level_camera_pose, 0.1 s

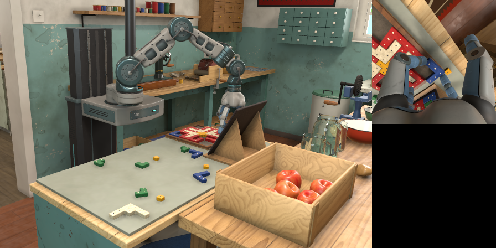R 219 449 1529, 0 100 0, 81 0 -59, 51, tips 0 -35 157, 98 0 155, 0 35 157, -98 0 156. Base. Camera 507, 1 28 96, 100 -3 0
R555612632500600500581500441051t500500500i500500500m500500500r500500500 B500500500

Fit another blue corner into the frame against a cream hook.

R551613630500600500578500437036t500505499m500491498
